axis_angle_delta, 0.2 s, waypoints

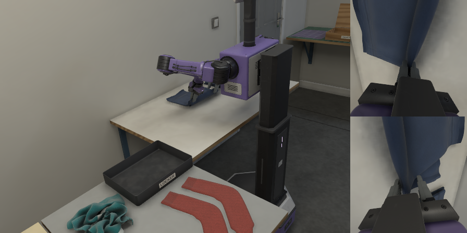R 433 -154 52, 37 -2 -93, 93 -1 37, 44. L 436 52 53, 38 -2 -93, -93 1 -38, 10. Base. Camera -802 1428 900, 64 -62 -46, -73 -68 -10

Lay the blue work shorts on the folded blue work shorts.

right position: 0.5 -0.1 -2.1
left position: 0.0 0.0 0.0; rotation: -0.62 -0.61 0.50 0.2; gripper: 0.1
base: 0.0 0.0 0.0
